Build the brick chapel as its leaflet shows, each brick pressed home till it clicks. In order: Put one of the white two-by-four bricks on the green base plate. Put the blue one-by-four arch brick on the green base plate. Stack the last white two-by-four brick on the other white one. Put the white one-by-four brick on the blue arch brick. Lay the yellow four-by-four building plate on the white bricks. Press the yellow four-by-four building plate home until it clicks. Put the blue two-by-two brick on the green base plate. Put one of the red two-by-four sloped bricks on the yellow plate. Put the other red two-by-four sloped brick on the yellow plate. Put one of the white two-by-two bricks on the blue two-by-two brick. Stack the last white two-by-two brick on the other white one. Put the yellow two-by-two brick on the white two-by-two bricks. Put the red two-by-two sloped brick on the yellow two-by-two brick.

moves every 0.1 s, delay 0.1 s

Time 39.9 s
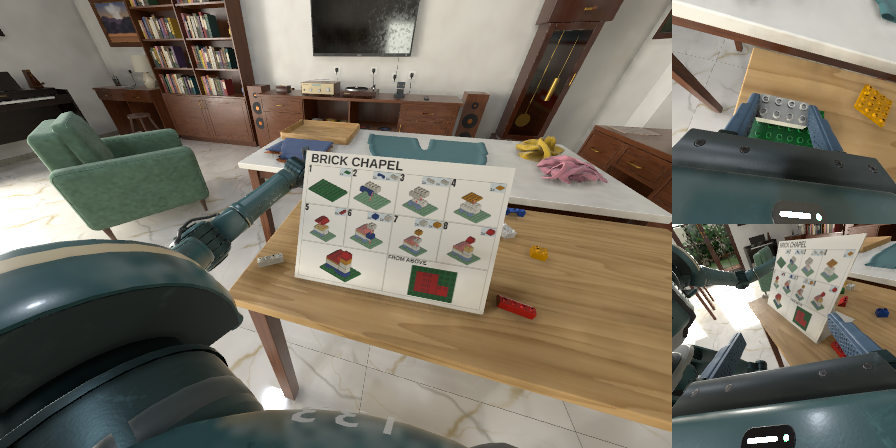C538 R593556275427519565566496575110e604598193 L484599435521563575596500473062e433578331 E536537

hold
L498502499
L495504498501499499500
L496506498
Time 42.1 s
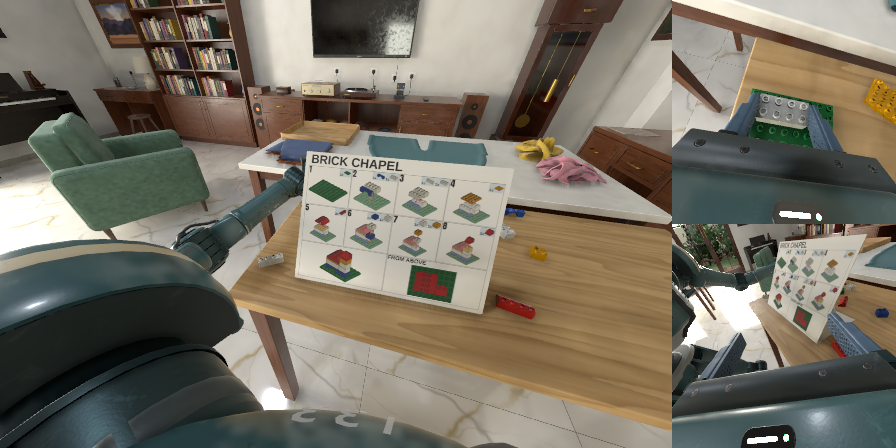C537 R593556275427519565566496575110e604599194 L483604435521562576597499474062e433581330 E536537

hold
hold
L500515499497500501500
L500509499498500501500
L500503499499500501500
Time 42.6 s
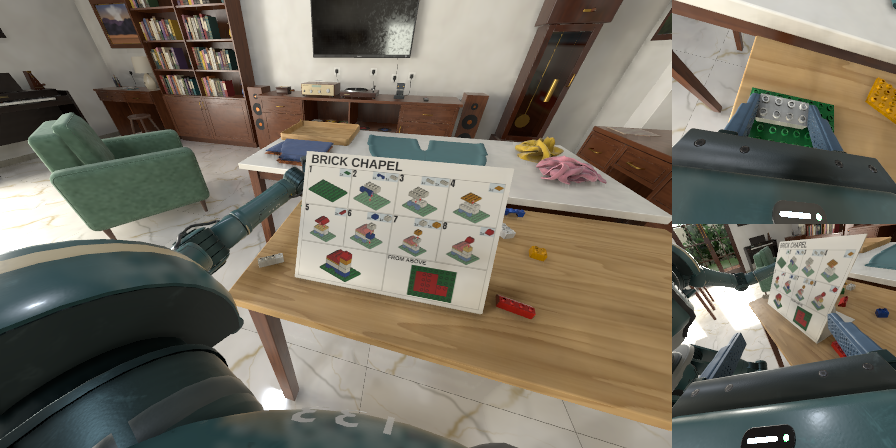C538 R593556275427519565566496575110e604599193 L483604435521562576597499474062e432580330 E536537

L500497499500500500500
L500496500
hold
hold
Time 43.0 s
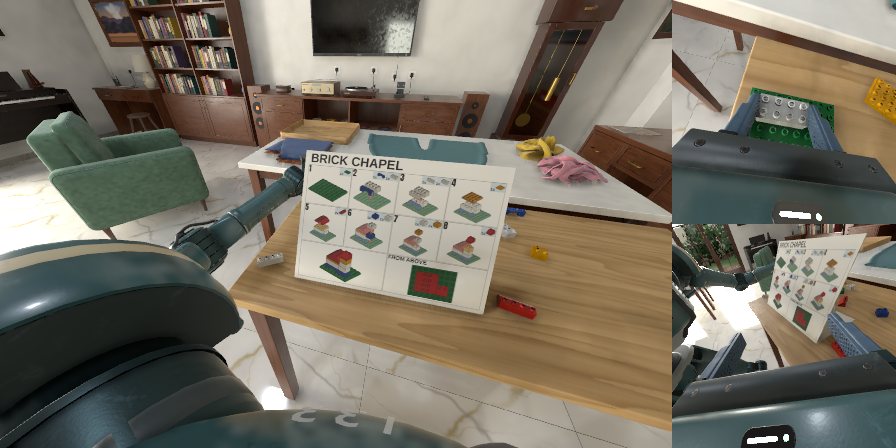C538 R593556275427519565566496575110e604598193 L483603434521562576597499474062e432580329 E536537

hold
L500501500
L500503500500500500515
L500503500
hold
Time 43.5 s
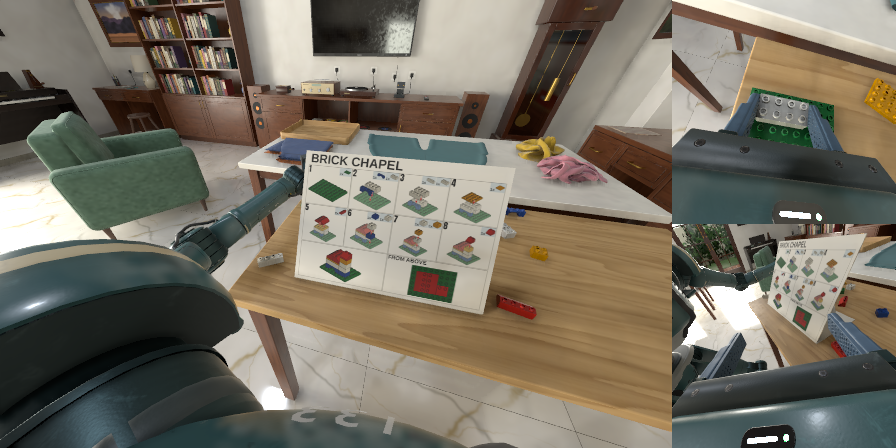C538 R593556275427519565566496575110e604598193 L483604434521562576597499474071e432580329 E536537

hold
hold
hold
L500492500
L500484501
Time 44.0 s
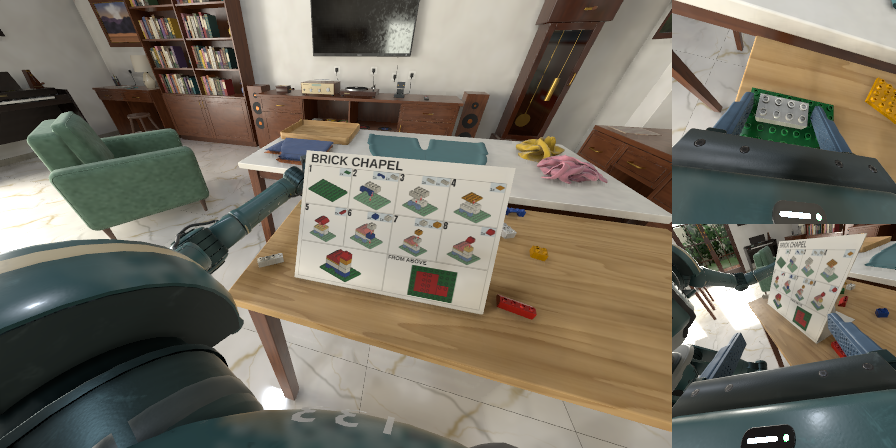C538 R593556275427519565566496575110e604598193 L483604434521562576597499474077e432580329 E536537

L499482505500502500500
L498486511500503500500
L494490523500503500500
L491492532500504501500
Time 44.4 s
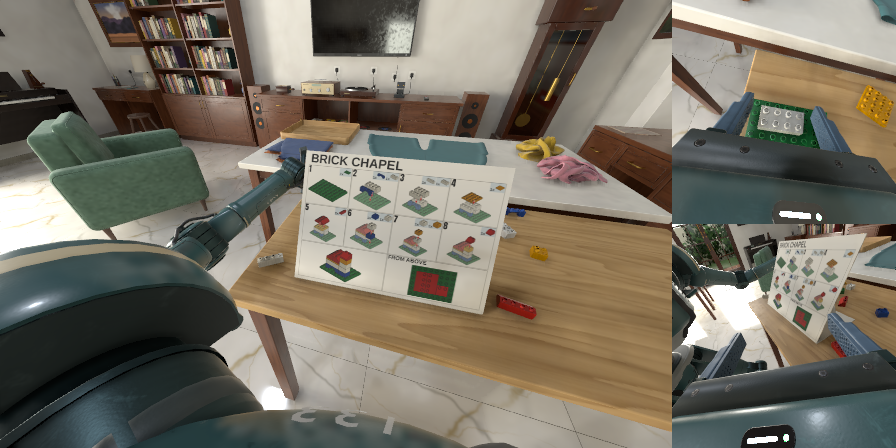C538 R593556275427519565566496575110e604598193 L482597438523562575596499471077e435576333 E536537

L490488529499504501500
L491482519499504500500
L492470503500506500500
L493461487500507500500
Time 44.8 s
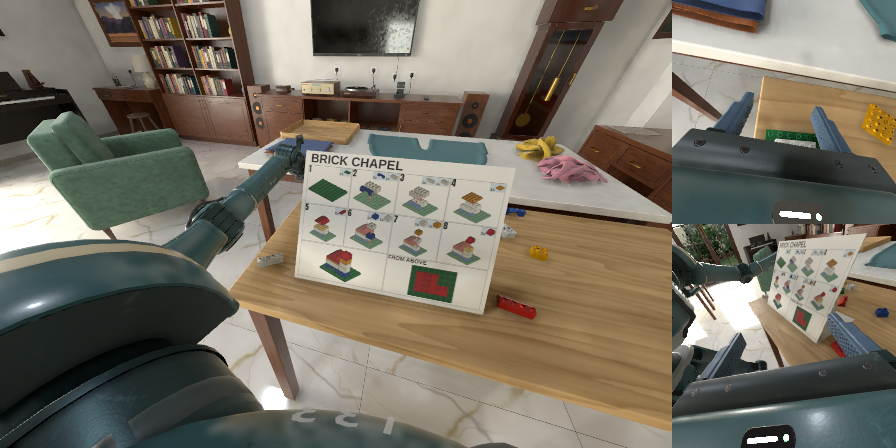C538 R593556275427519565566496575110e604598193 L478590448528563572594499465077e440568337 E536537

L494456476500508500500
L497456471500509500500
L498457468500509500500e476494493
L498457466500509500500
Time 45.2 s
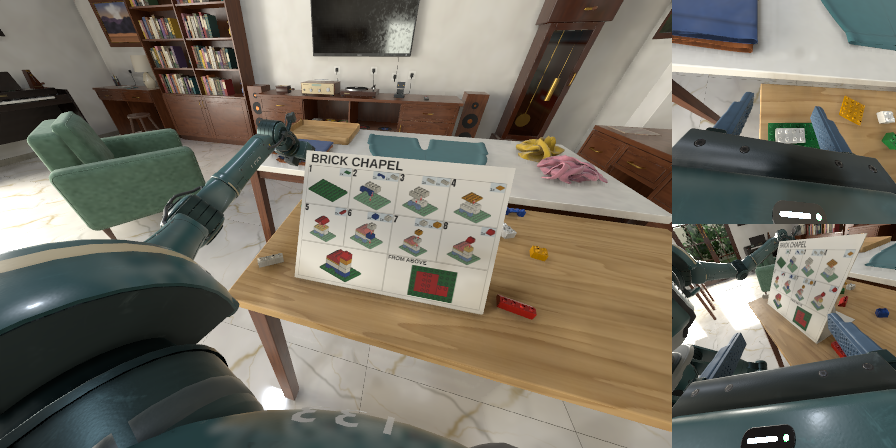C538 R593556275427519565566496575110e604598193 L476571437536563569588500453077e428565334 E536537

L498458465500508500500
L498458464500508500500
L499459464499508500500
L500459463499509500500
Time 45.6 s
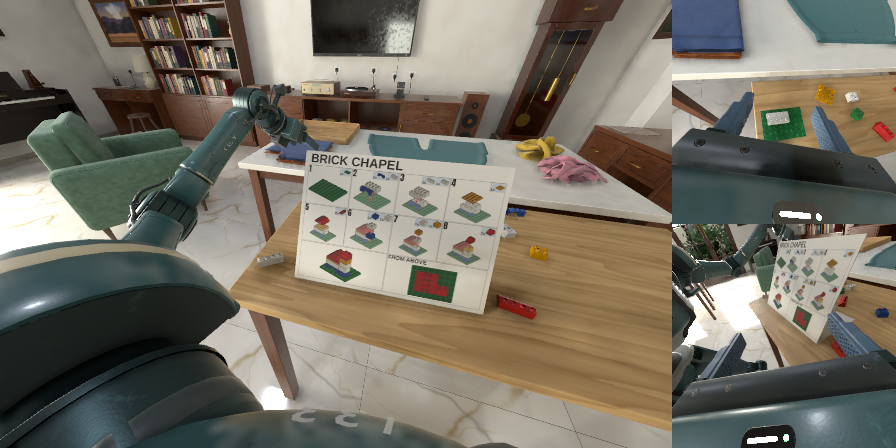C538 R593556275427519565566496575110e604598193 L475552422544562564582501443077e419559332 E536537

L500460462500509500500
L499460462500508500500
L499460461499508500500
L500462460499508500500
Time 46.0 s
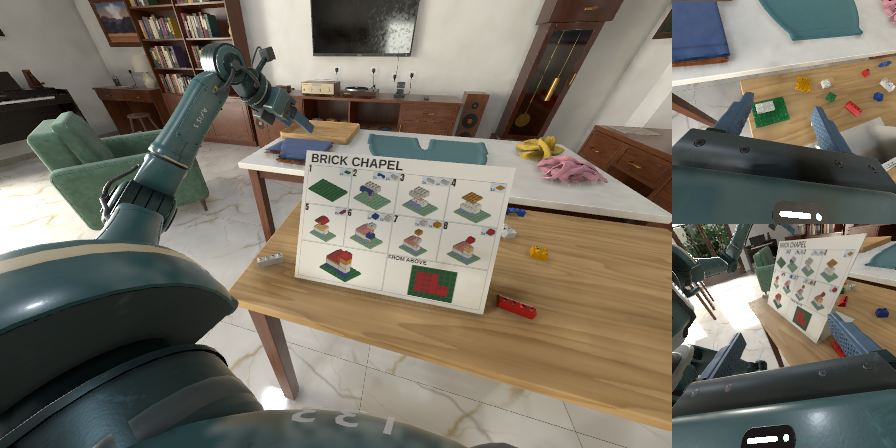C538 R593556275427519565566496575110e604598193 L475534405552563558574501433077e415553330 E536537

L501463458500509500500
L501466457499509500500
L502472456499508500500
L504479456499508501500
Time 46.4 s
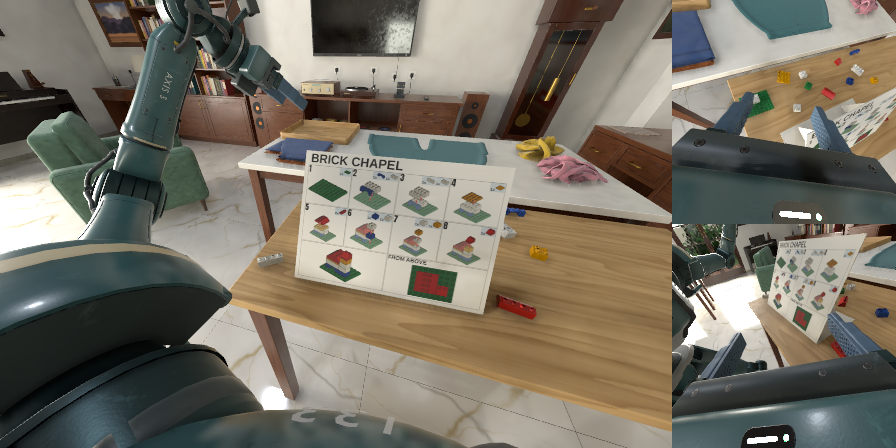C538 R593556275427519565566496575110e604598193 L475519386559563551565501424077e414548330 E536537

L504488465499507501500e493491496
L503495477499506500500
L501499489499504500500
hold
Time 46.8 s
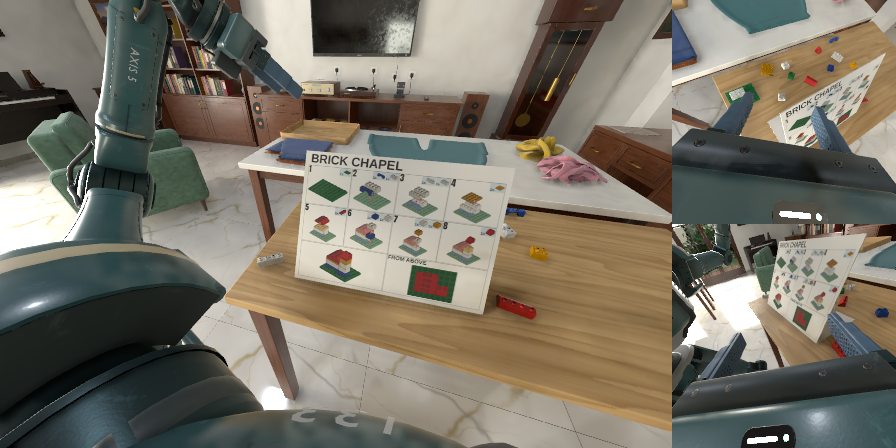C538 R593556275427519565566496575110e604598193 L476514372563564544557501418077e412546329 E536537

hold
L500500500
hold
B501497498
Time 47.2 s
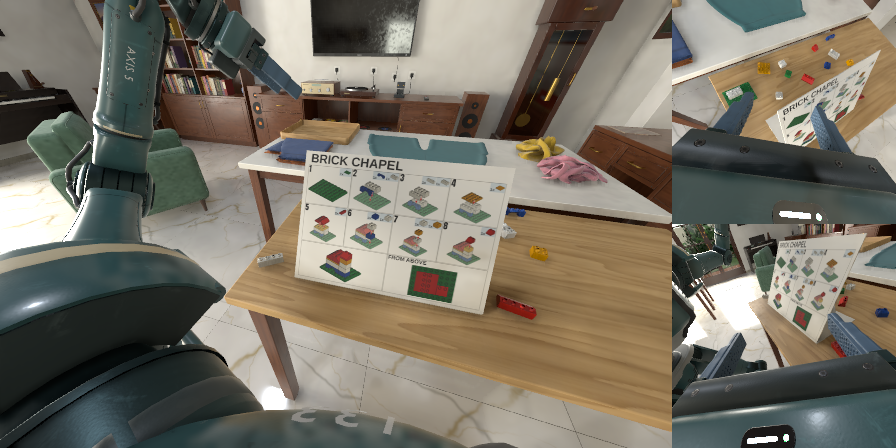C538 R593556275427519565566496575110e604598193 L476515372563564544557500418077e412546329 E536537

B504493496
B507488493
B510483490
B512478487
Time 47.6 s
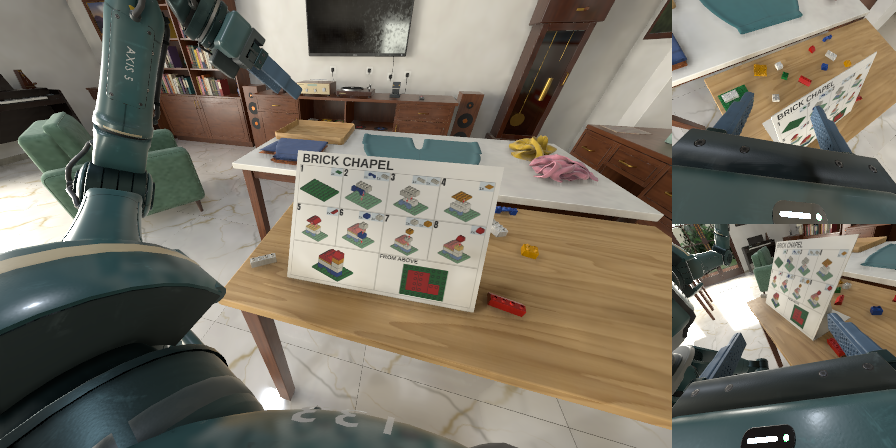C538 R593556275427519565566496575110e604598193 L476515372563564543557500418077e412546329 E536537

B514475486
B516472484
B517469482
B518466480
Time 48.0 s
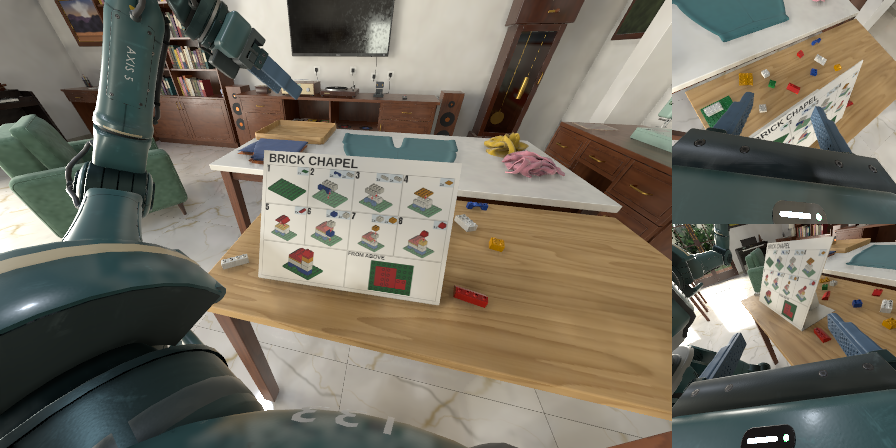C538 R593556275427519565566496575110e604598193 L476515372563564543557500418077e412546329 E536537

B519464479
B520464479
B520463478
B520464479
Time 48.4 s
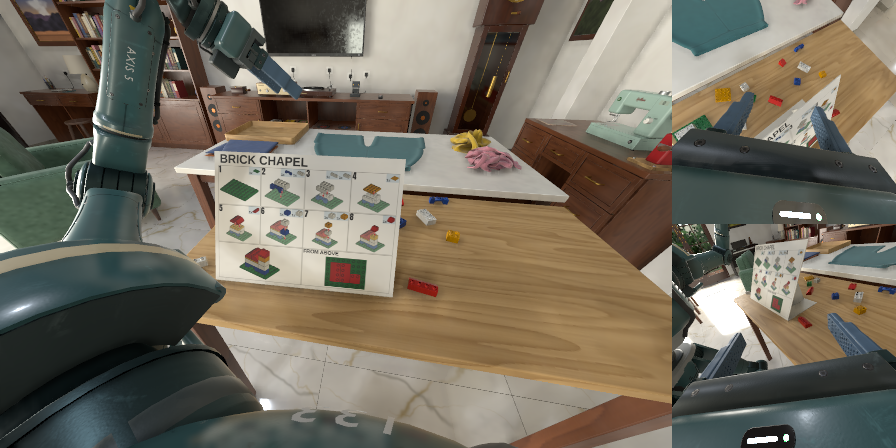C538 R593556275427519565566496575110e604598193 L476515372563564543557500418077e412546329 E536537

B519465480
B518467481
B516470482
B515473484
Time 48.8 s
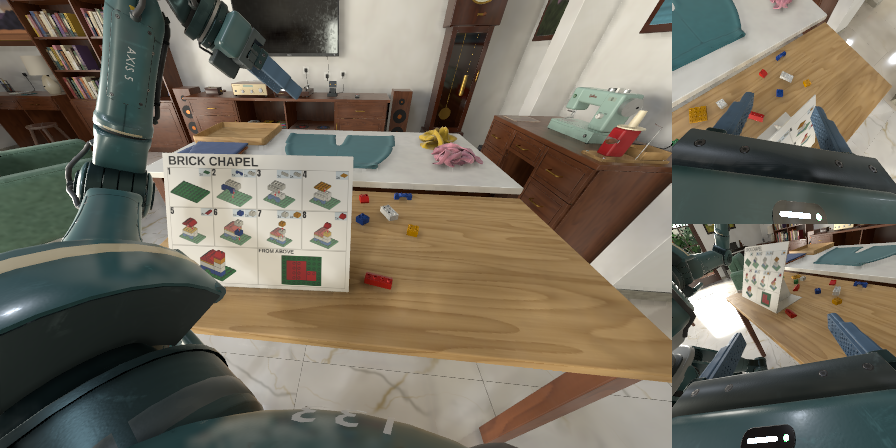C538 R593556275427519565566496575110e604598193 L476515372563564544557500418077e412546329 E536537

B513476486
B511481488
B508485491
B506490494
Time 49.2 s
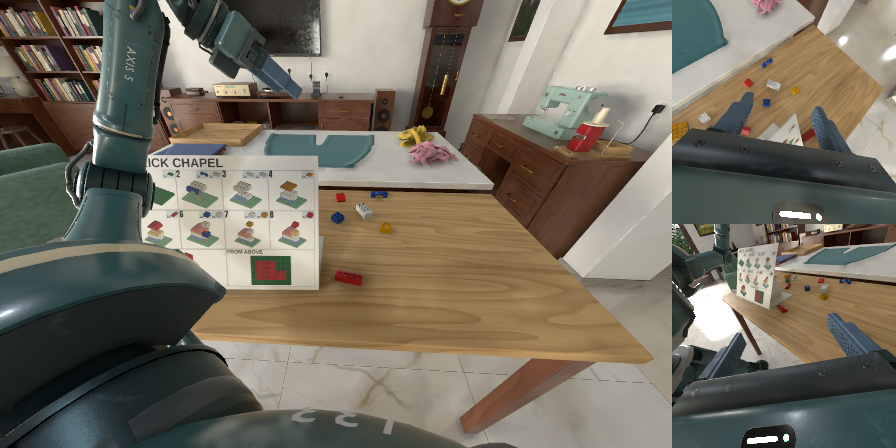C538 R593557275427519565566496575110e604598193 L476515372563564544557500418077e412546329 E536537

B503495497
B502497498
B504495497
B509490493
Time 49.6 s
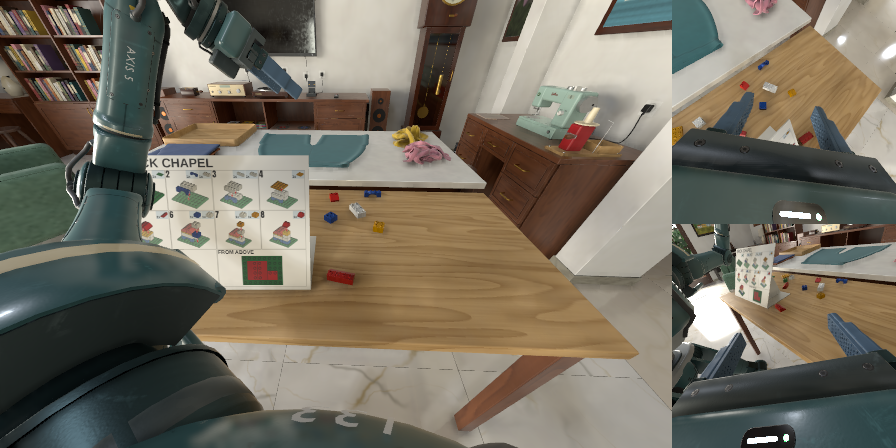C538 R593556275427519565566496575110e605598193 L476515372563564544557500418077e412546329 E536537

B515484489
B520479486
B523475483
B526471480
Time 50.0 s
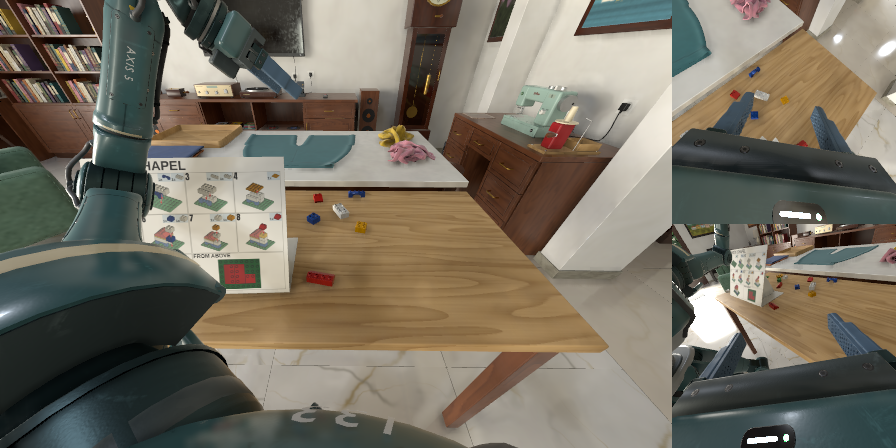C538 R593556275427519565566496575110e604598193 L476515372563564544557500418077e412546329 E536537

B529468478
B531466477
B532465476
B533464476
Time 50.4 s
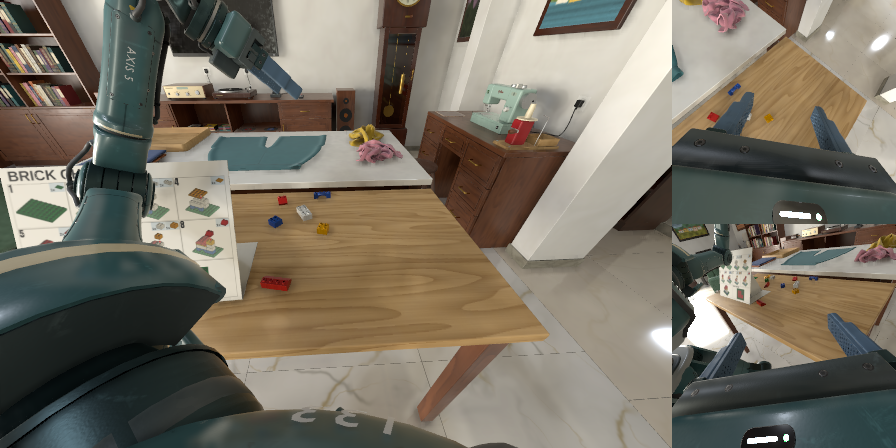C538 R593556275427519565566496575110e604598193 L476515372563564543557500418077e412546329 E536537

B533464476
B531465476
B529467477
B527470480
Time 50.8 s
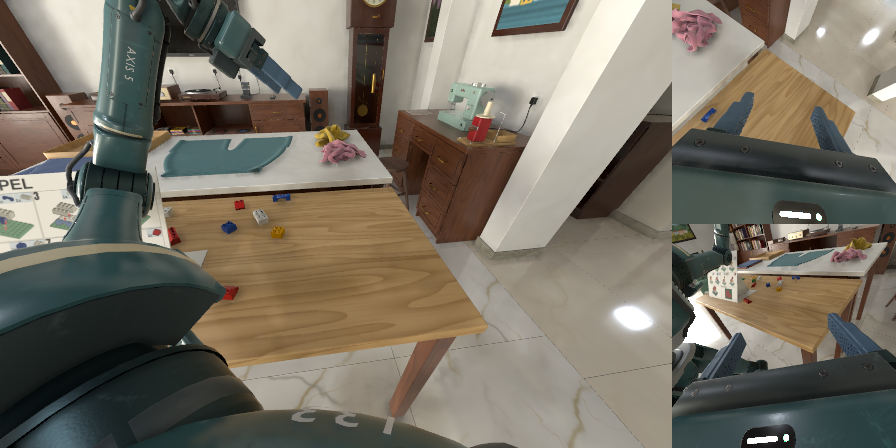C538 R593557275427519565566496575110e604598193 L476515372563564544557500418077e412546329 E536537

B525473482
B520478484
B516483487
B512488492
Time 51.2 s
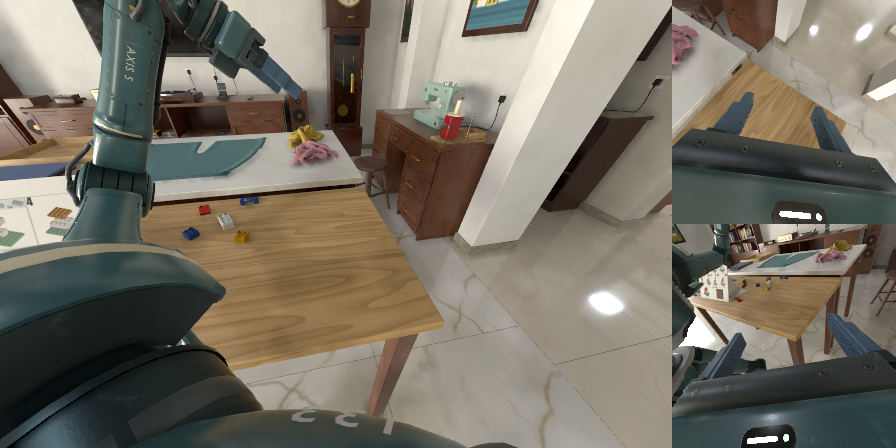C538 R593557275427519565566496575110e604598193 L476515372563564544557500418077e412546329 E536537

B507493495
hold
hold
hold
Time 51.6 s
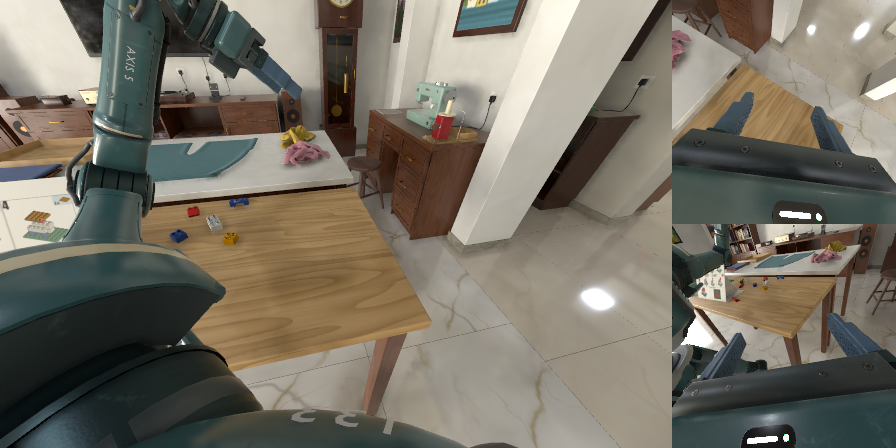C538 R593556275427519565566496575110e604598193 L476515372563564544557500418077e412546329 E536537

hold
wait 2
E504500
E524500
E555500
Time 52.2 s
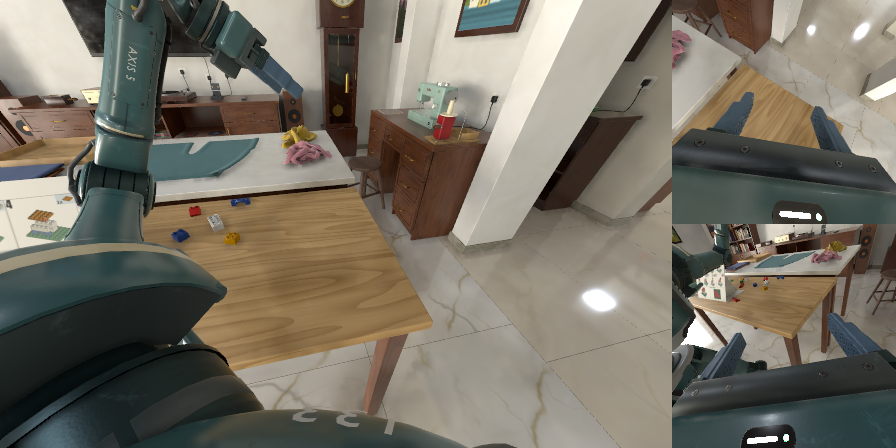C538 R594556272428519567568496573110e603598190 L480515373564564542554500416077e415546332 E537537

E586500
E603500
E600500
E576500
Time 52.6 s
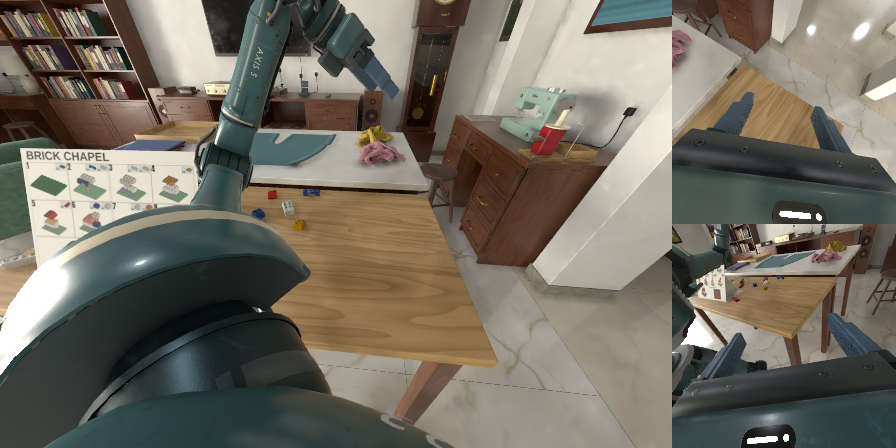C538 R604556233460519590591496541110e581598154 L538515369575564514518500402077e461546356 E560537

hold
hold
hold
hold
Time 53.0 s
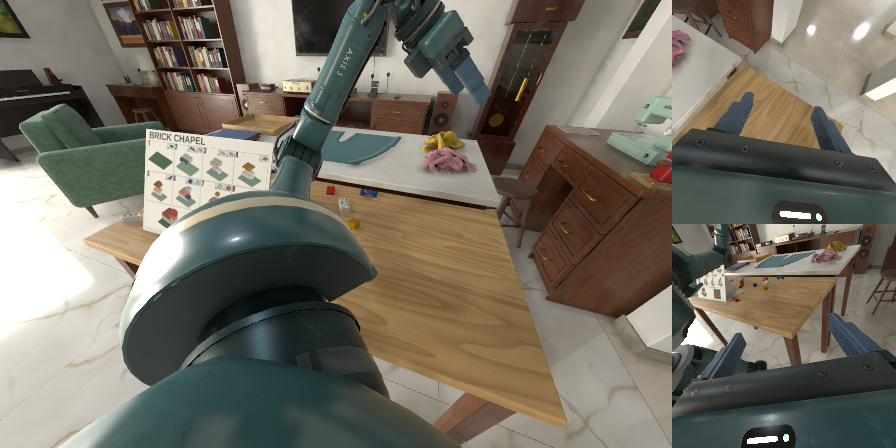C538 R604556217474519595596496527110e569598142 L558515362576564502503500400077e481546361 E569537

hold
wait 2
L500501503500497501508
L501503509500493503500
L503510521500489505500
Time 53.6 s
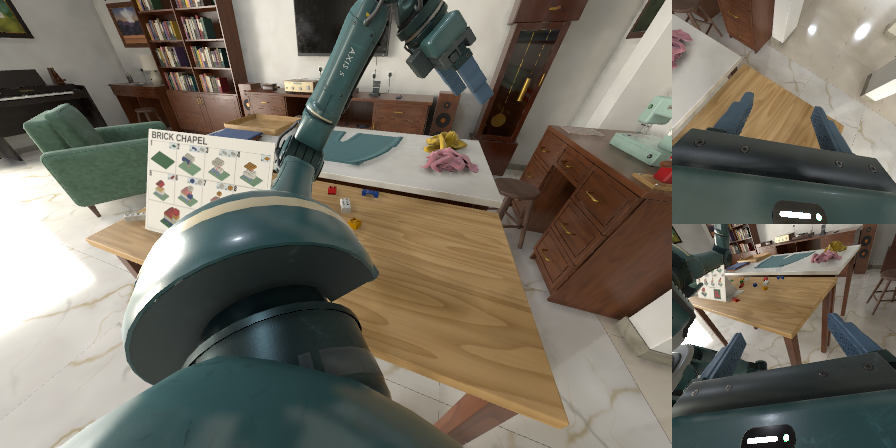C538 R604556217474519595596496527110e568598142 L559515363576565505506500400085e482545361 E569537

L505519534499486507500
L505526543499485507500
L503530547499485507500
L499531548498484507500
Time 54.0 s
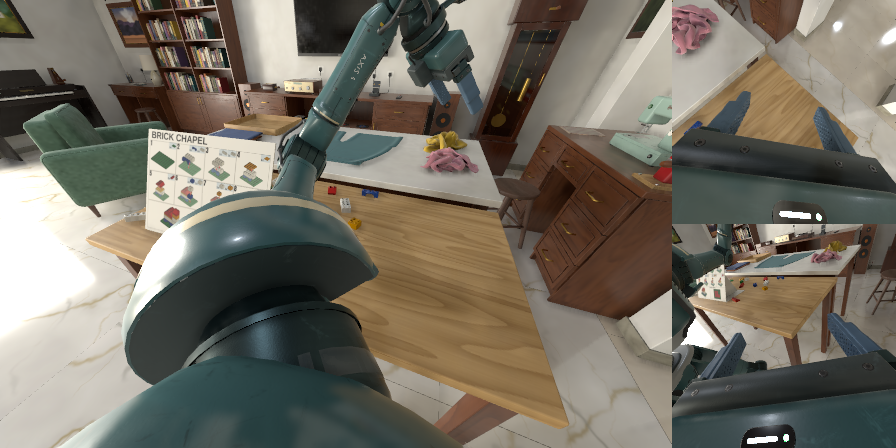C538 R604556217474519595596496527110e568598142 L560524379566572518526500404085e482546361 E569537

L495532548498484507500
L491532546499483506500
L487531545499483506500
L484531545498482505500
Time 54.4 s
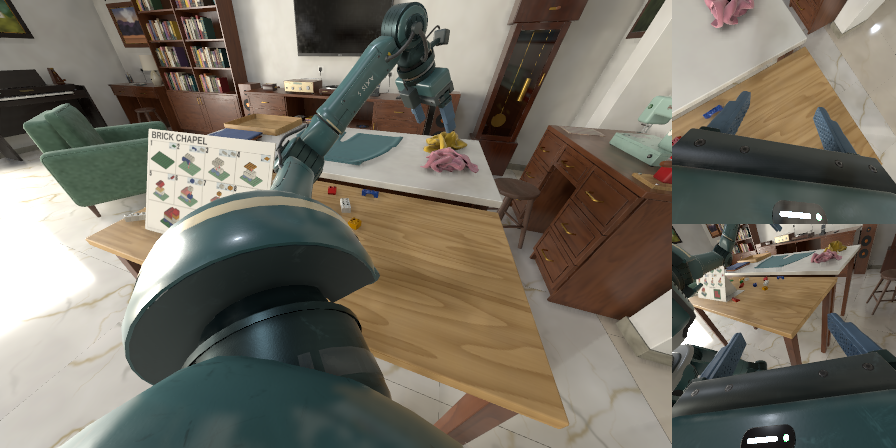C538 R604556217474519595596496527110e568598142 L558538399552579531550501413085e480547361 E569537

L482531545498482505500
L480531542497482505500
L480530539497482504500
L478530536497482504500
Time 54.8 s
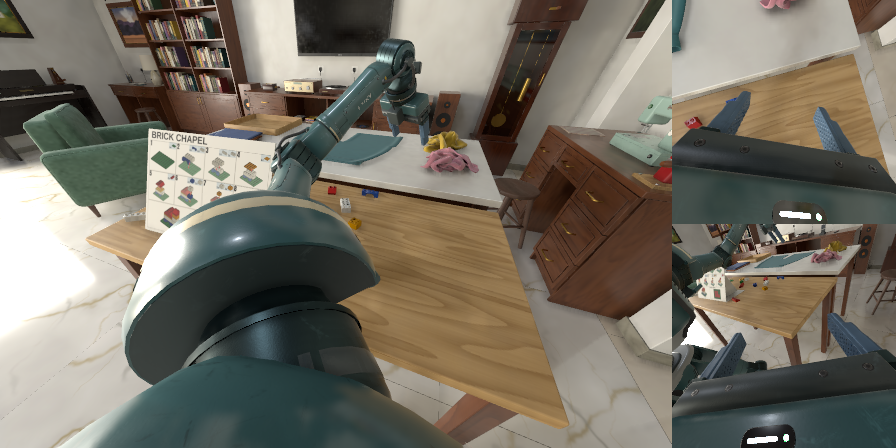C538 R604556217474519595596496527110e568598142 L549552419537585539571502430085e480549361 E569537

L476530533496482503500
L475532529495482502500
L476536526495483502500
L480543520496486502500
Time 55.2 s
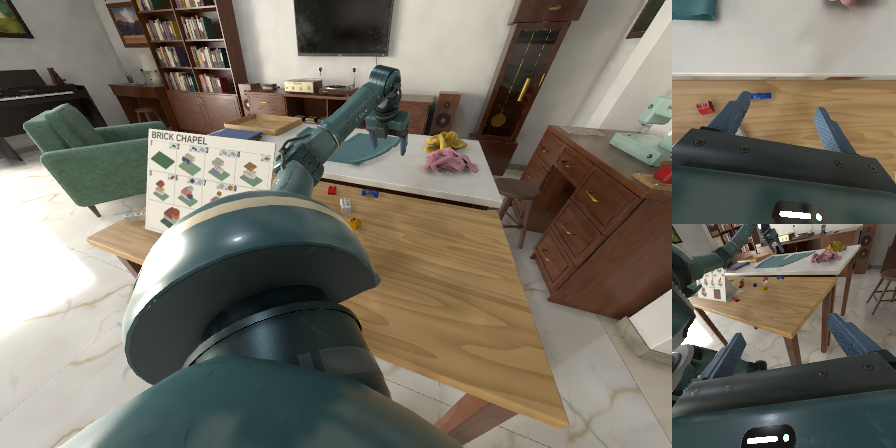C538 R604556217474519595596496527110e568598142 L538566433522589541588500452085e481550361 E569537

L486549513497489501500
L490551508498492501500
L494548504498494501500
L497538502499496500500
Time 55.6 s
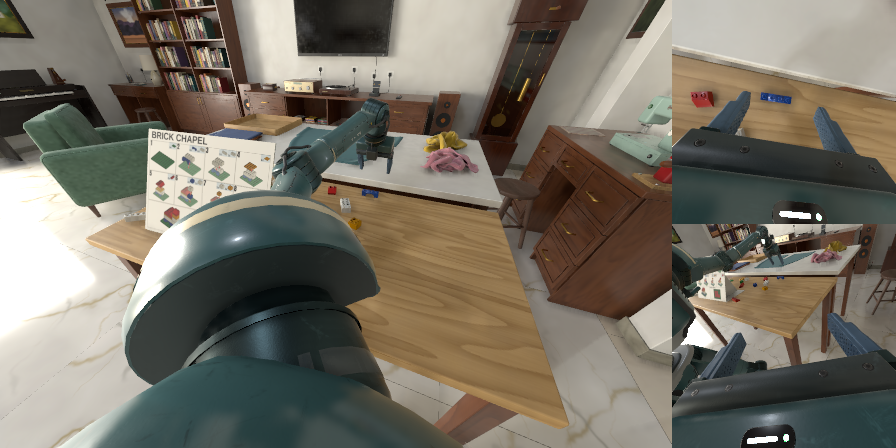C538 R604556217474519595596496527110e568598142 L533587438514591539594500466085e479555360 E569537

L499527500499498500500
L500513500
L501503499500500500500
hold
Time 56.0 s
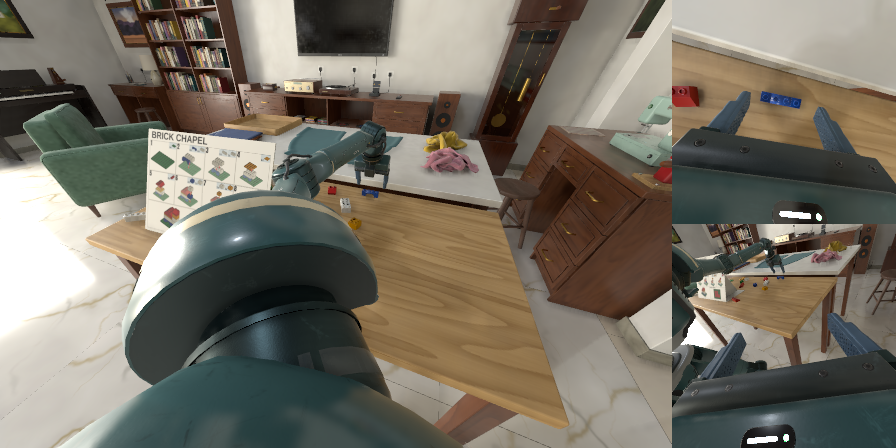C538 R604556217474519595596496527110e568598142 L532597439513591538595500469085e478557360 E569537

hold
L499505502
L499511504
L500516505
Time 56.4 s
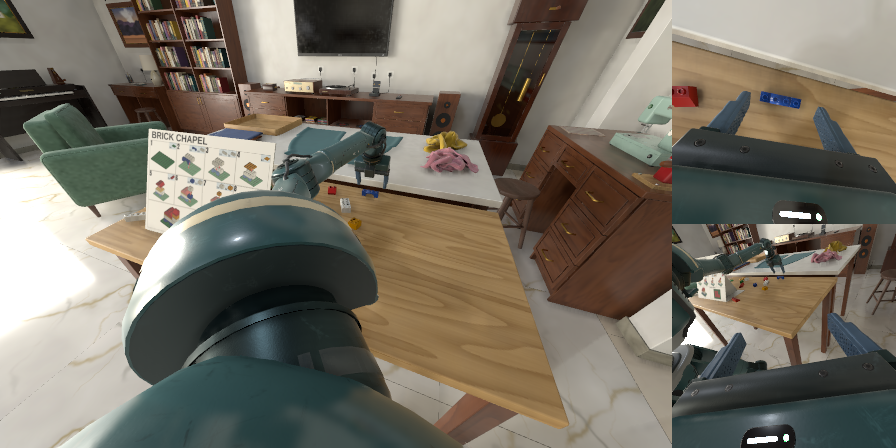C538 R604556217474519595596496527110e568598142 L532598439513591539595500469085e479558360 E569537

L499518504
L499517503
L500513501
L500507500
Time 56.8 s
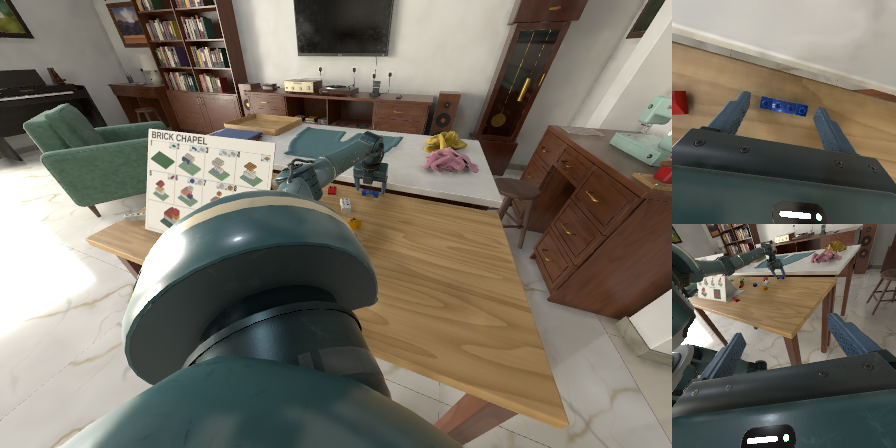C538 R604556217474519595596496527110e568598142 L532606441513591539595500468085e480560359 E569537

hold
hold
L500500500500500500465
hold
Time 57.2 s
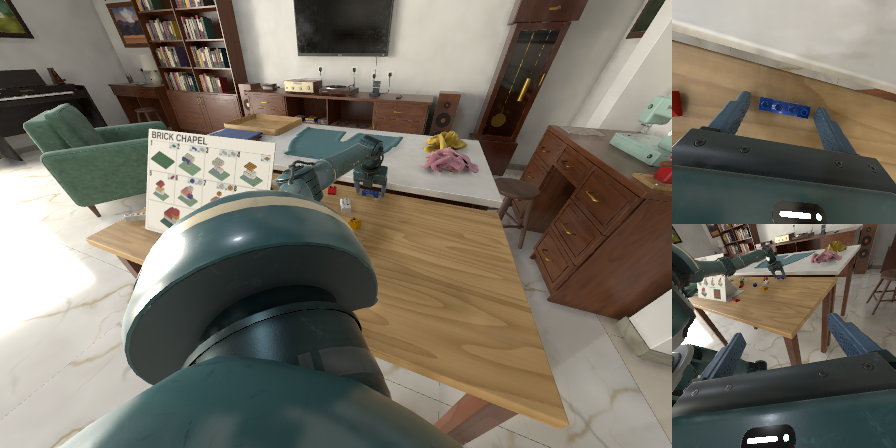C538 R604556217474519595596496527110e568598142 L532607441513591539595500468085e480560359 E569537

hold
hold
hold
hold
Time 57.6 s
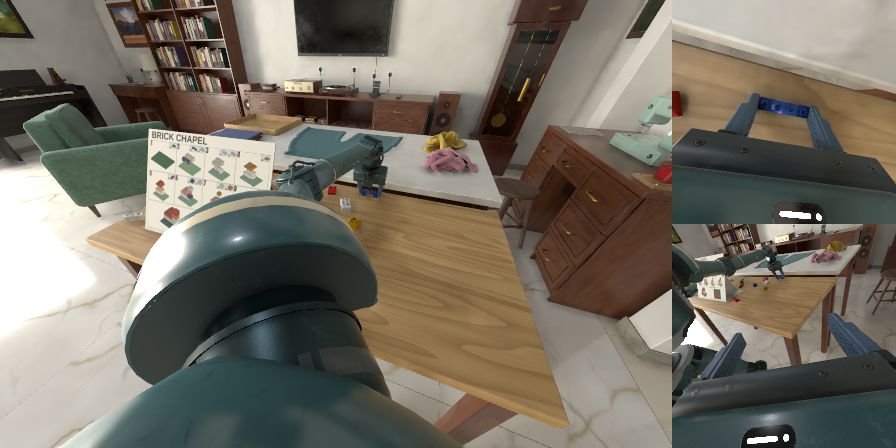C538 R604556217474519595596496527110e568598142 L532607441513591538595500468062e480560359 E569537

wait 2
L500491500
L500481500
L500469499500501500500
L501460497
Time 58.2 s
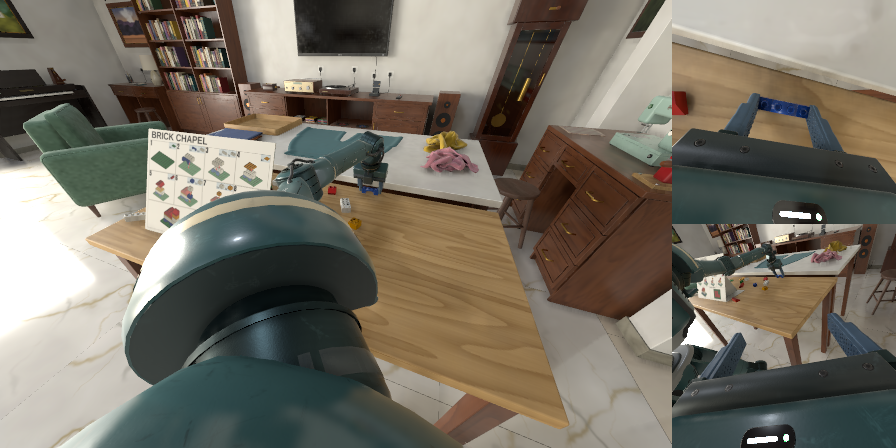C538 R604556217474519595596496527110e568598142 L532601441513591539595500468062e480558360 E569537

L501453495500502500500
L501451493500503500500
L501451493500503500500
L500451493500502500500
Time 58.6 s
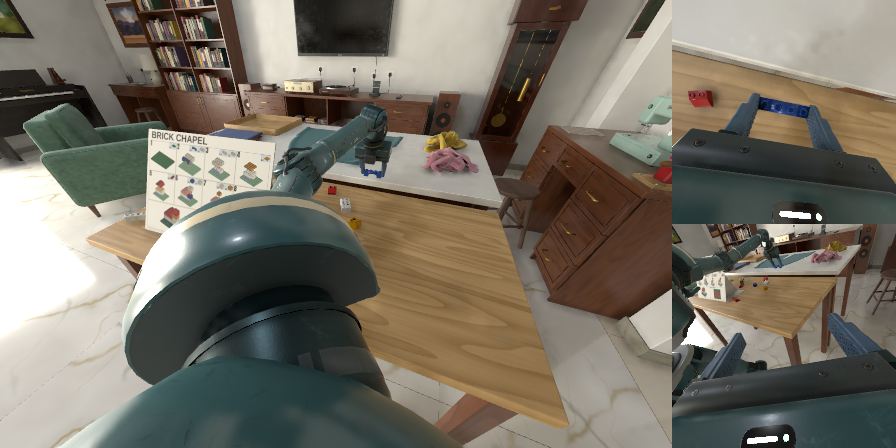C538 R604556217474519595596496527110e568598142 L532581438514591538594500465062e480552360 E569537

L500450492
L500451492500501500500
L499451492500502500500
L499451492500502501500
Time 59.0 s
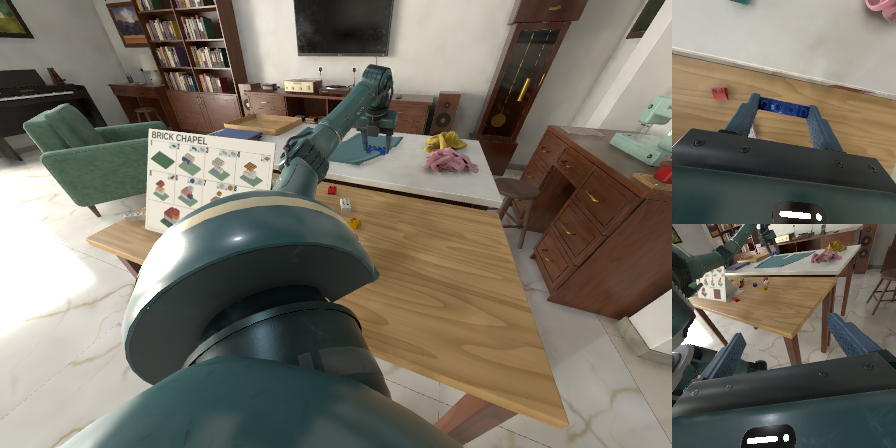C538 R604556217474519595596496527110e568598142 L532559434516591538593500463062e485545361 E569537

L499451492
L500451492500502501500e516470496
L499452493e510464494
L498457494500502500500e509465493
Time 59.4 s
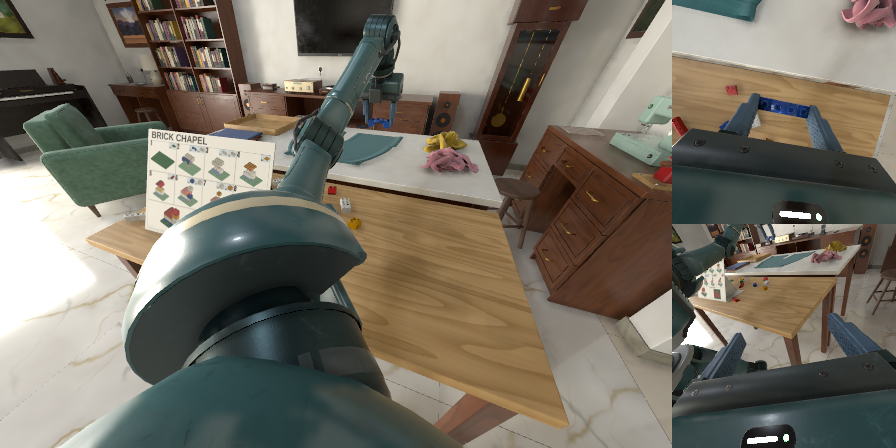C538 R604556217474519595596496527110e568598142 L531537431516592537592500460062e493531360 E569537

L499466495500502499500e508472493
L500476496e505479494
L500488498501501500500
L500496500
